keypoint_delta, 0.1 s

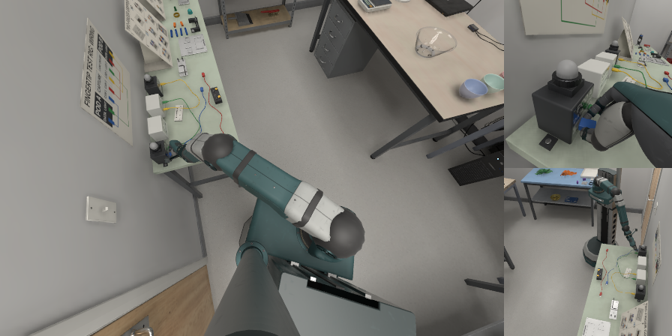R -429 851 406, -55 82 -15, -34 -6 94, 1, tips 9 40 121, 15 67 126, 7 45 63. Base. Camera 894, 0 93 36, 100 0 0

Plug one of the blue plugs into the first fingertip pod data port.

R494501495498500502501501494t509524489i506464484m500499500 B500500500
